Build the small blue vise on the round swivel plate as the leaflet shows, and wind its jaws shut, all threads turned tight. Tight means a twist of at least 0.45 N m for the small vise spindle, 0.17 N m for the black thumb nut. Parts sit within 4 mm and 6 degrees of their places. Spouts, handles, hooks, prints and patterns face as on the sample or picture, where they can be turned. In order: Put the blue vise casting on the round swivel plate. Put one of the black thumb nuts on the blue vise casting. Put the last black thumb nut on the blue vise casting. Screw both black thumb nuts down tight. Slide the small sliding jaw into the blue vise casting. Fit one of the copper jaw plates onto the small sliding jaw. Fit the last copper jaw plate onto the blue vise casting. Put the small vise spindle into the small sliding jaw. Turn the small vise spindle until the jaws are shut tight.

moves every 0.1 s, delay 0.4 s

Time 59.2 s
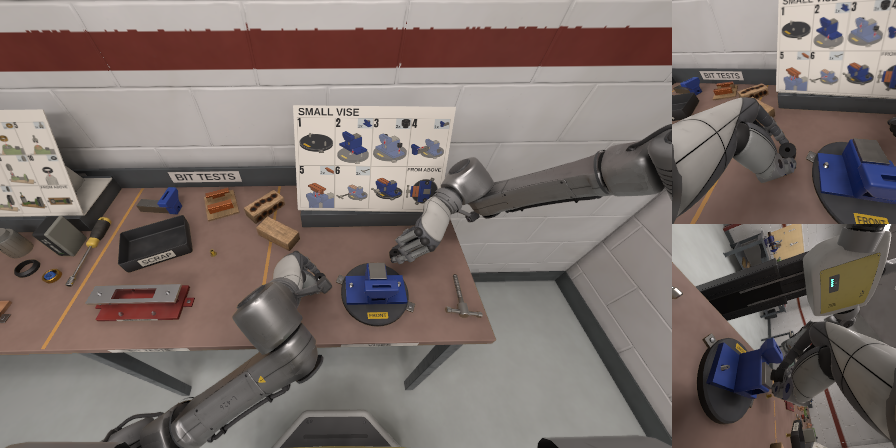C550 R534635338431572493477469408011t515531634i517568635m507548568r489547560e613552315 L489642327547585523543501410011t515469634i517431636m507451568r489454560e415645246

R507517492510491506500t501516496 L518509504e501496518
R501519494508493504500t501516495 L513509502e502498510
R496518496505496503500t501516495 L509508501500500499500e504501503
R492515497503498502500t501516495 L506507499e503501500
R492512498t501516496 L504505499
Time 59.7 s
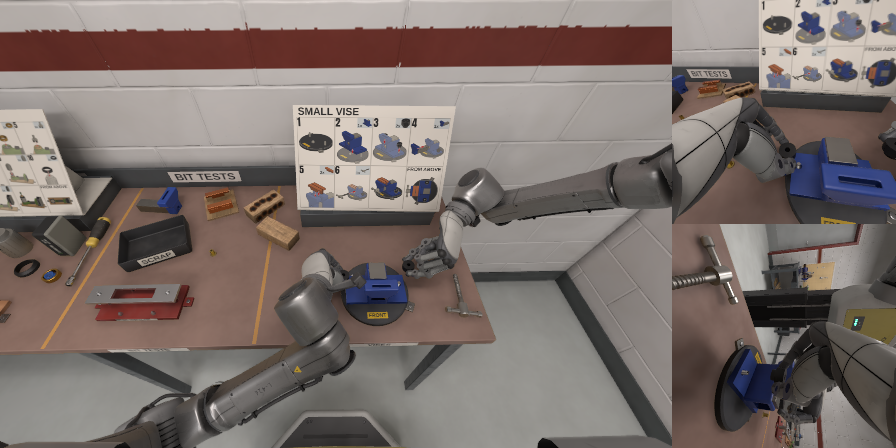C550 R541642333422562493501491400011t515531634i517568635m507548568r489547560e617556311 L503646331547585523543502410011t515469634i517431636m507451568r489454560e423645255

R493508499t501516496 L502503499
R496504499t501516496
Rt501516496
R499499499t501516495 L499500499
Rt501516495
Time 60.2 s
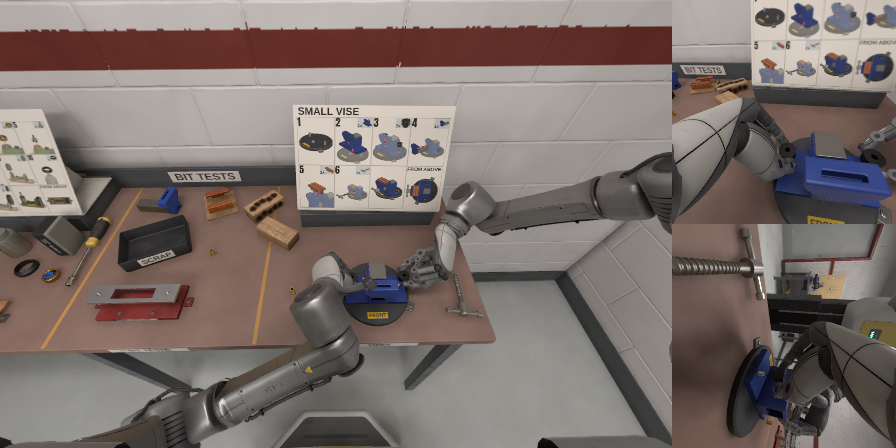C550 R539650332420560493506496400011t515531634i517568635m507548568r489547560e615562312 L506649331547585523543501410011t515469634i517431636m507451568r489454560e425645255

Rt501516495
Rt501516496
Rt501516496
R498498499t501516496 L498499499
Rt502516496
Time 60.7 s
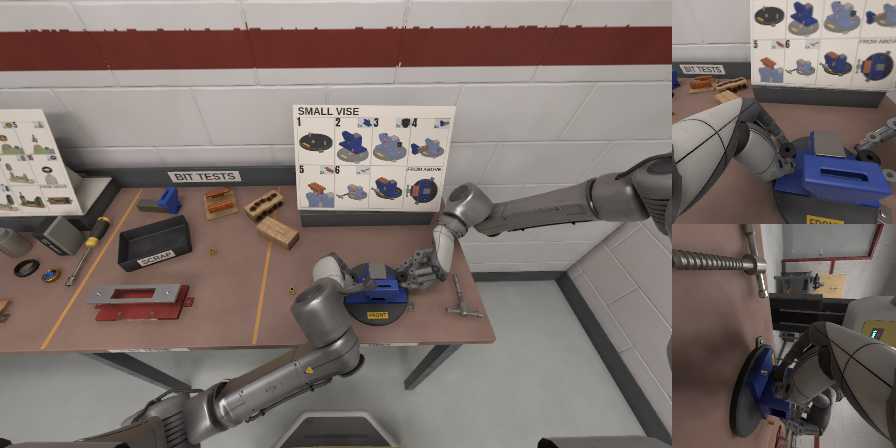C550 R538650332420560493506496400011t515531634i517568635m507548568r489547560e614562313 L507650331547585523543501410011t515469634i517431636m507451568r489454560e425645255

Rt502516495
Rt502516495
Rt502516495
Rt502516496
R499500499t502516496 L499500499
R499502499500499500500t502516496 L499502499501500500500
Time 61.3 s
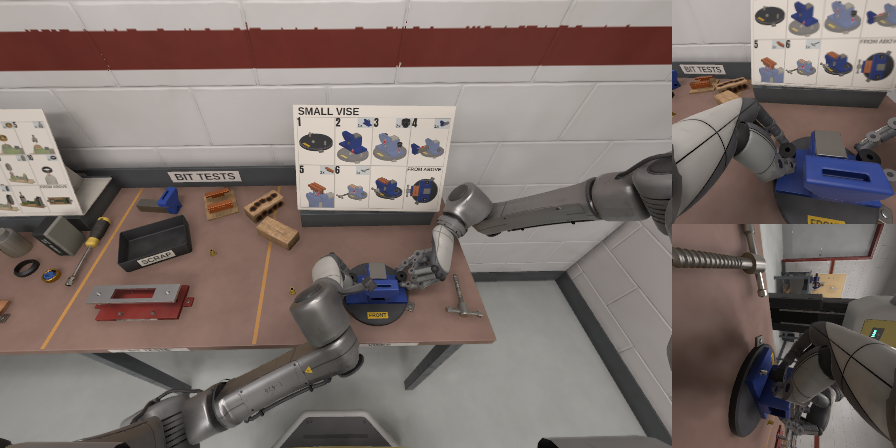C550 R538650332420560493506496400011t515531634i517568635m507548568r489547560e614562313 L506650331547585523543501410011t515469634i517431636m507451568r489454560e425645255

R499505498t502516496 L498504499
R498506498t502516496 L498506499501501499500
R499507498500501499500t502516495 L499507500
R499506499500503499500 L499507500500503500500
R499504498500507500500 L499504500500507500500
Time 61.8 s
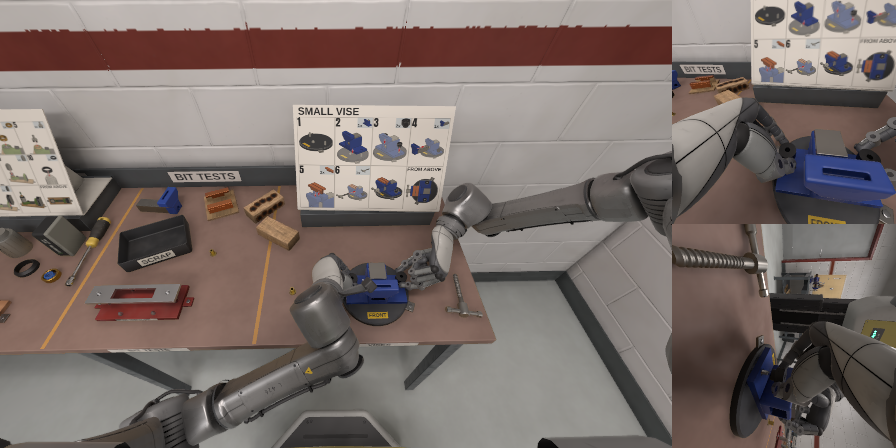C550 R538651332420560492506495400011t515531634i517568635m507548568r489547560e614563313 L506651331547585524543502410011t515469634i517431636m507451568r489454560e424645254

R499502498500511500500 L499502500500511500500
R499500497500515500500 L498500501501515499500e473491515
R499500496500518500500 L499500501500518500500
R499500496500520500500 L499500502500520500500
R499500496500520500500e520500480 L499500502500520500500
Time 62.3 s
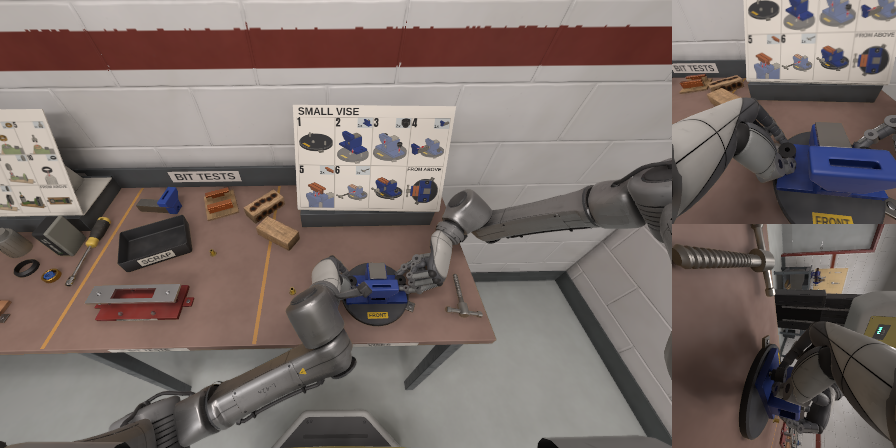C550 R538654332420560497500495400011t515531634i517568635m507548568r489547560e615565312 L506654331549585521536502407011t515469634i517431636m507451568r489454560e421645254

R499500496500519500500 L499500502500519499500
R499500497500517500500 L499500501500517499500
R499500497500513500500 L499500501500513500500
R499500498500509500500 L499500501500508500500
L499500500500504500500
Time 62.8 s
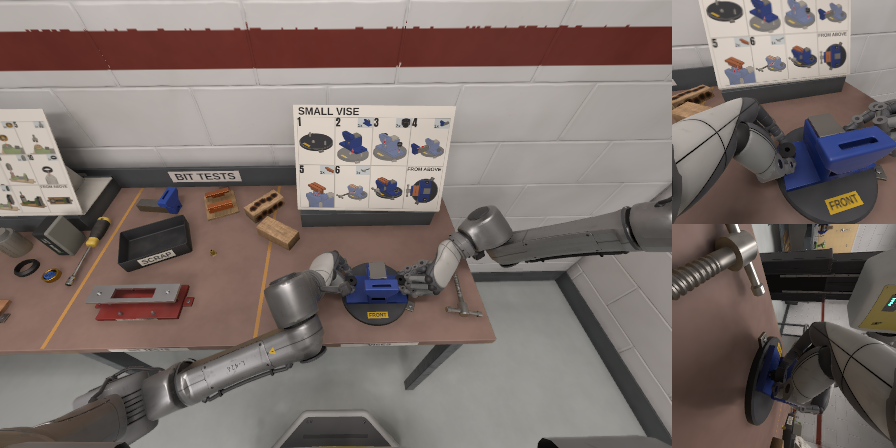C550 R538654332424560525465495406011t515531634i517568635m507548568r489547560e627564301 L506654332553585503501502400011t515469634i517431636m507451568r489454560e404637265

hold
hold
Rt502512497i501488496 Lt503487497i501513496
Rt500504499i500496499 Lt501496499i500504499
Rt500499500i500501500 Lt500501500i500499500
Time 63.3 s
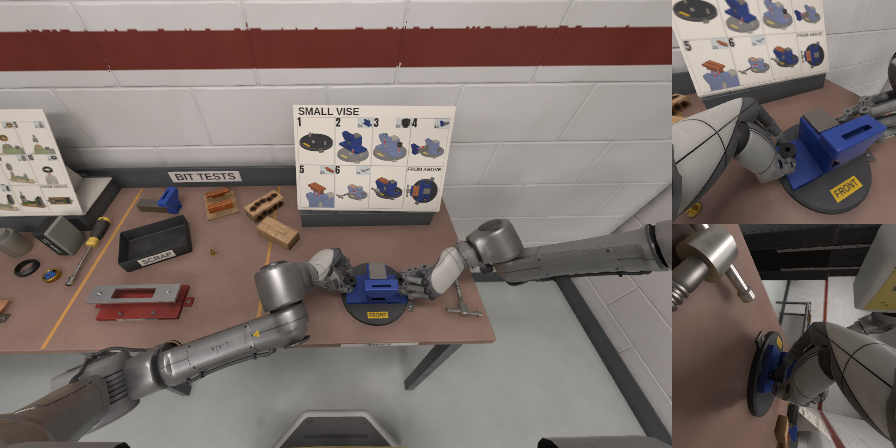C550 R538654332428560535453495412011t515531634i517568635m507548568r489547560e631565295 L506654332553585495488502401011t515469634i517431636m507451568r489454560e399633270

R499500499
Rt500499500i501500500 Li500499500
Rt500499500i500501500 Lt500501500
Rt499497500i500503500 Lt499503500i500497500
Ri500503500 Lt499504500i500497500
Ri500503500m500500502r500499502
Ri500502500m500499506r500498505 Lt500501500i500498500m500501505r500502505
Ri499502500m500500506r500499506 L499499499500499500500m500501506r500503507
Rm500500507r500499506 L500499498500494500500t500499500m500500506r500502508
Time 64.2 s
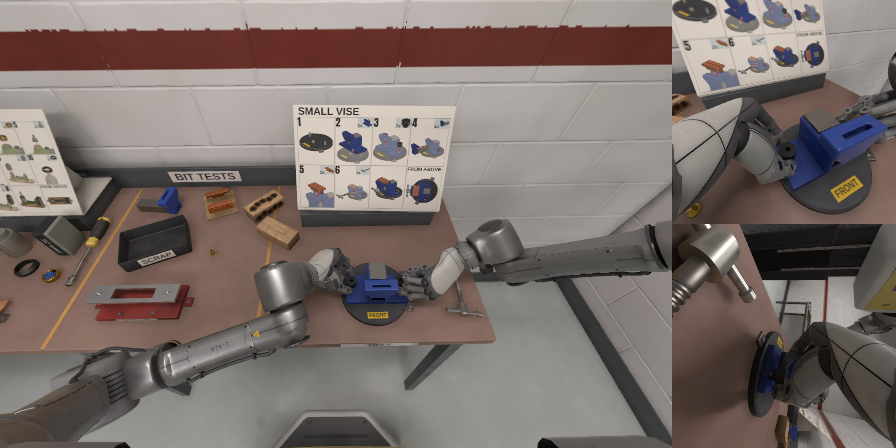C550 R538655332428560535453495412017t515527634i517572635m507548568r489547560e631565295 L506654332553585495488502401018t515473634i517427636m507451568r489454560e399633269

Rm500500506r500499505 L499498497499489500500m500499505r500501506e513509491
R499498500500496497500m500499504r500498504 L489498496499488500500m500499504r500500504
R499498501499491494500m499500502r500499503 L481499496500490500500m500500502
R498498502498486491500m499500502 L493500491501494500500m500500502
R498498502498484490500r500500501 L515500486m500500502r500500501
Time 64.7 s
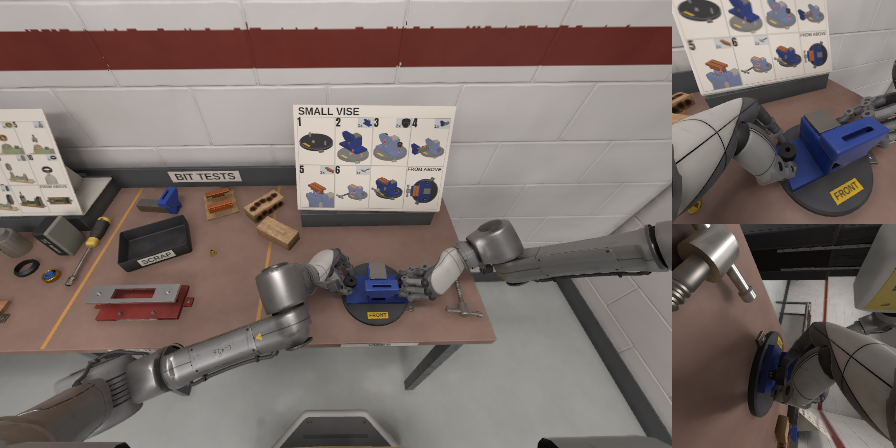C550 R538655331428560535453495412019t515526634i516575636m507547577r489545568e631565295 L506654332553585499495501400019t515474634i517425636m507452575r489457569e402635267

R499497502498484490500m500500501 L529500495m500500502e528508509
R500498502498484489500 L528499510e526503520
R499498502498483489500 L508500518i500507499m500501501e508496519
R498498503498483489500 L483499517500500500500i500502499m500501501
R497497502498485490500 L469499503m500501501
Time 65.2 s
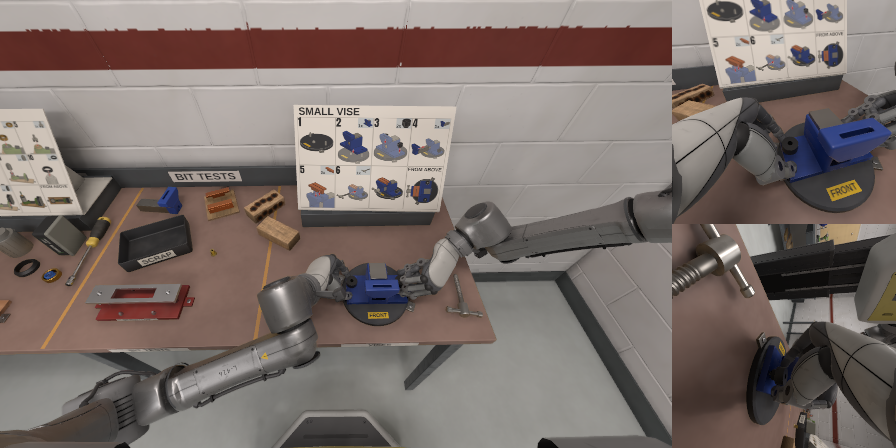C550 R538654332431571518473498404019t515526634i516575636m506547580r489544571e623559306 L508654329553584505505502400022t515473634i516419636m507452578r489457571e407639262

R495497501498488491500 L470498488
R486499499499492494500 L491499480t501493499
R480499498 L516500481t500498500
R495500490 L530500495e526506509
R516499485e512496493 L529499510i500502500
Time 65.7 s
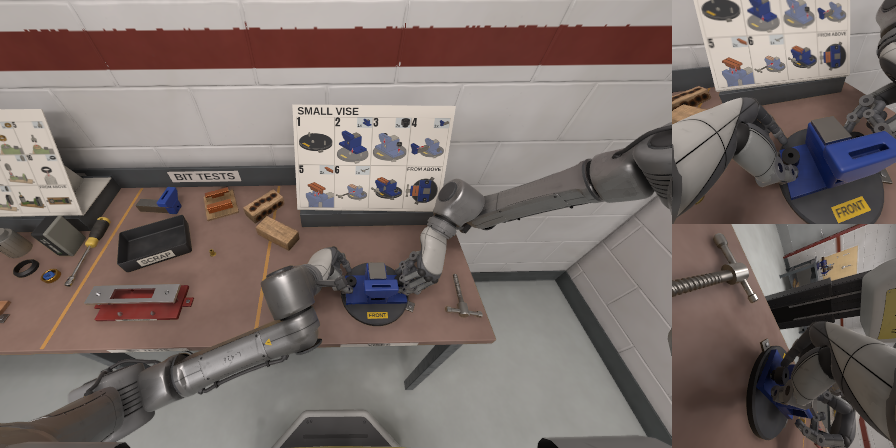C550 R538654332442582498499497400019t515526634i516575636m507547580r489544571e608553318 L502654333553585504505502400020t514475634i517426635m507453580r489457571e402637263

R530499493e515495491 L509500517i501506500
R528498509e508498495 L484499516
R506499518t501507500 L469499503i500501500
R482500518t500502500 L470499489
R468500504 L490500481t501494499
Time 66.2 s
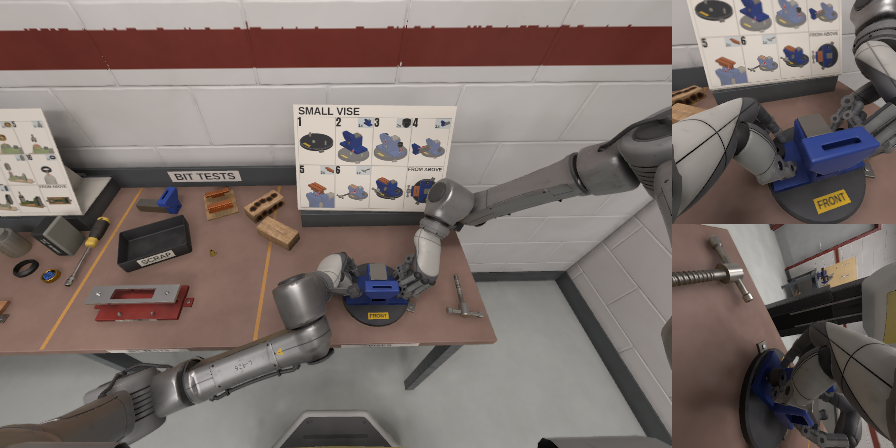C550 R539654329444583496502496400024t514521635i516575636m507547580r489543571e608551318 L511654332553585504505502400018t515473634i516425635m507453580r489457571e410638266

R471499489 L515499482t500498500
R493499480i500493499 L530499495e527509510
R518499480i500498500 L529499510t500501500
R531499493 L509499518
R528499509e508499495 L485498517
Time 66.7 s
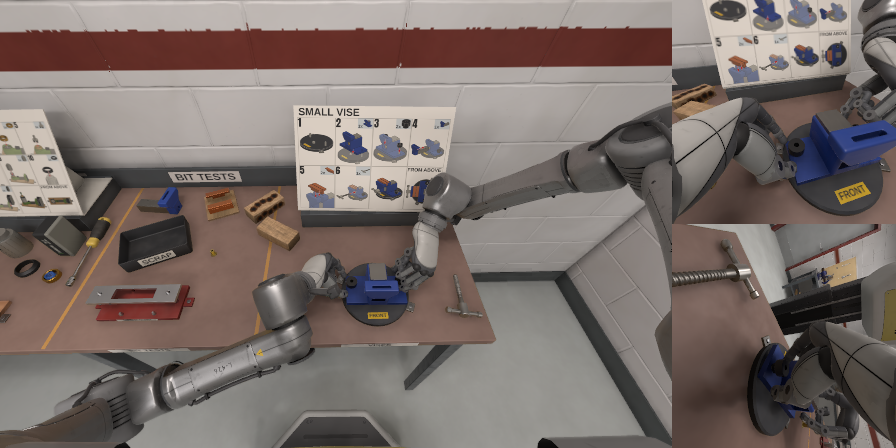C550 R534655333445583495502496400019t515526634i516577636m507547580r489544571e604553321 L505654329553585504505502400019t515473634i516423636m507453580r489457571e405638260

R506499517t501506500e492502505 L469499502
R482499517t500502500 L469499488
R468499504 L490500481t501493499
R471499489 L516500482t501498500
R494499480i500494499 L530499495e527507510
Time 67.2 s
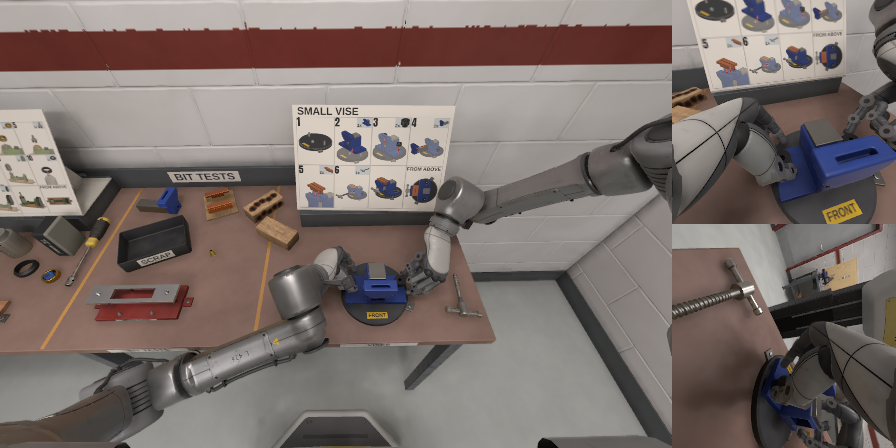C550 R542654333444583496502496400019t515526634i516575636m507547580r489544571e607551319 L505653334553585504505502400024t514479635i516425635m507453580r489457571e404637265

R518499481i500498500 L529499509e525502520
R531499493 L509500518e508496519
R528499508i499500500 L485499517e487491510
R506499517i500500499 L469499503
R482499518 L469499489
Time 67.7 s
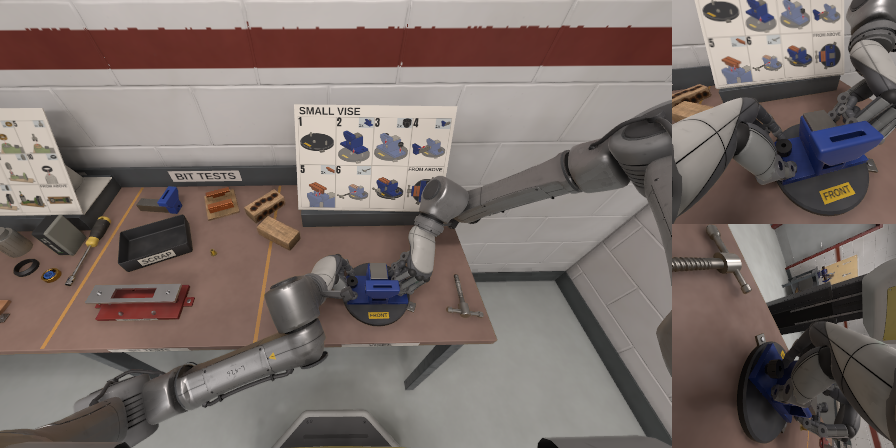C550 R536654329445583496502496400019t514526635i516575636m507547580r489543570e607551319 L511654330553585504505502400019t515474634i516424635m507453580r489457571e410639264

R469499504 L490500481500500500500t501493499
R471499489 L515499481t501498500
R493499480i500494500 L530499495
R518499481e515494491 L529499510e525502519
R532499493e516495490 L509499518e507496520
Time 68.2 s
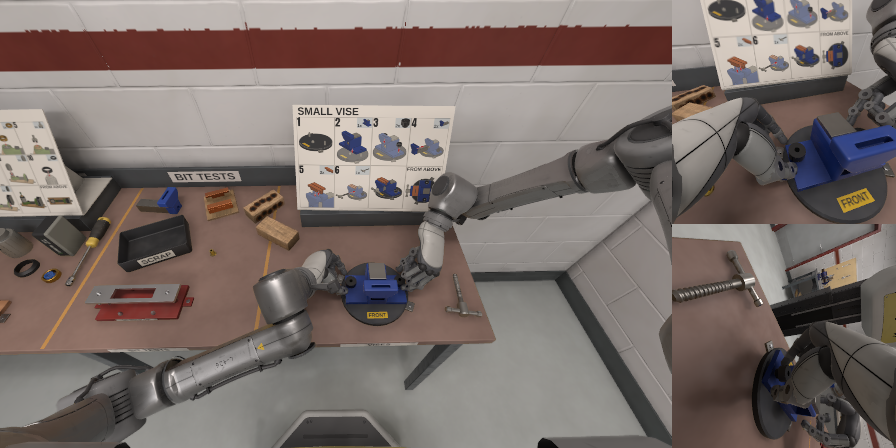C550 R537654335444583495502496400021t515527634i516580636m507547580r489544571e605553321 L502654331553585504505502400019t515474634i516425635m507453580r489457571e403637261

R528499508t500501500e509499494 L484498516e486492511
R506499517500500500500t501505499e494505504 L469499502e473492495
R482499518i499500500 L470499489
R468499504 L490500481t501494499
R471499489 L515500481
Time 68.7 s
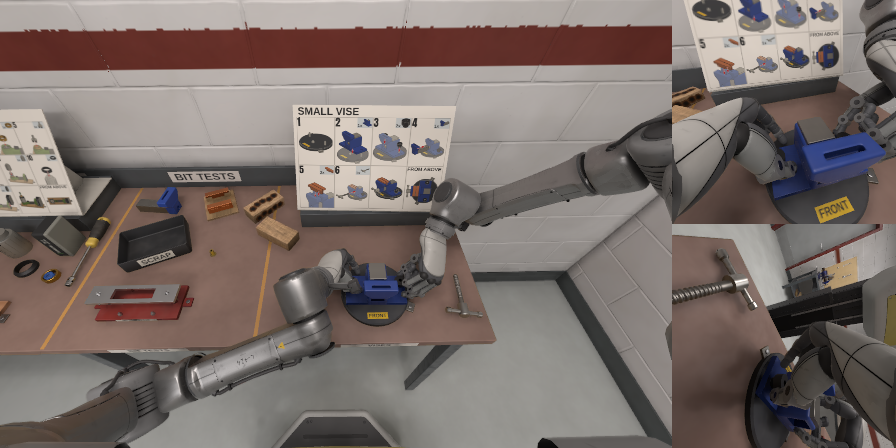C550 R542654331444583496502496400019t514525635i517575636m507547580r489544571e608551318 L508654334553585504505501400021t514476635i516425635m507453580r489457571e408638266

R494499480i500494499 L530499495t500500499
R518499481i500498499 L530499510t500501500e526503519
R531499493i500499500 L509500518e507496520
R528499508t500501500 L484499516e485491511
R506499517 L469499503
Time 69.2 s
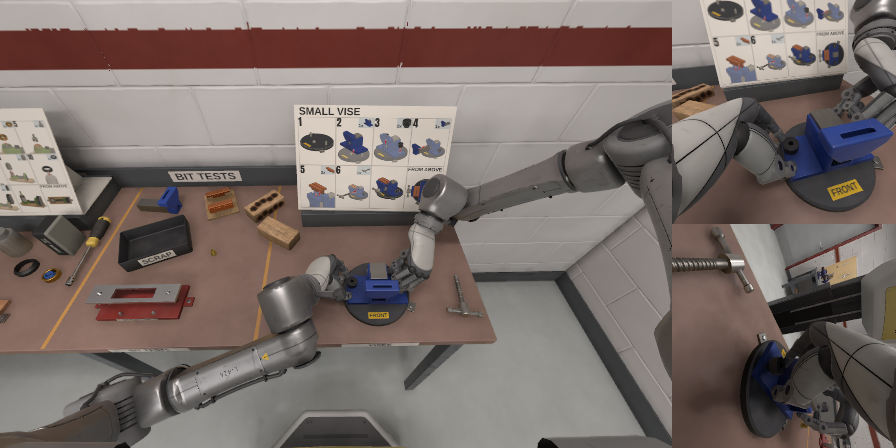C550 R534654332444583496502496400018t515527634i516576636m507547580r489543570e605552320 L508654329553585504505502400020t515473634i515420636m507453580r489457571e409639261

R482499518 L470499489
R469500504 L490500481t501493499
R471499489 L515499481t501498500
R493499480i500493499e502495499 L530499495
R518499481i500498499 L530499510
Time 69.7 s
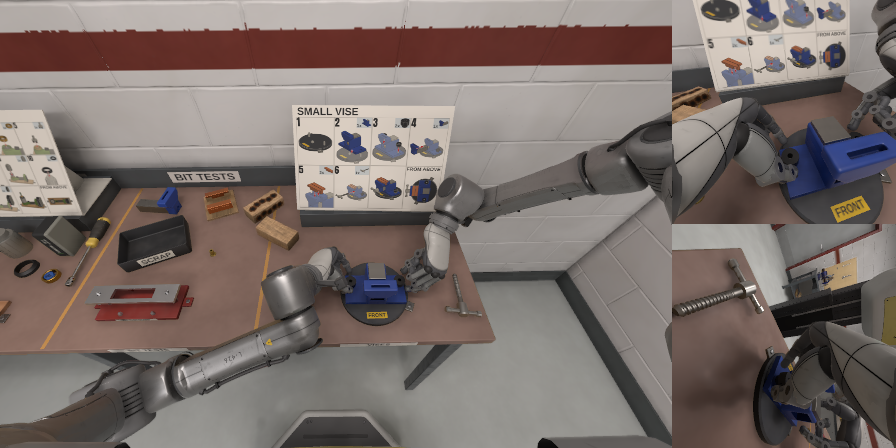C550 R539654335444583495502496400020t515526634i516578636m507547580r489544571e606553320 L502654333553585504505502400020t514475634i516425635m507453580r489457571e402637263

R531499493 L509499518e507496519
R528499508i500501500 L484498516e484490511
R506499517t501506499 L469499502e472491497
R482499518t500502500 L470500488
R468499504 L490500481t501494499
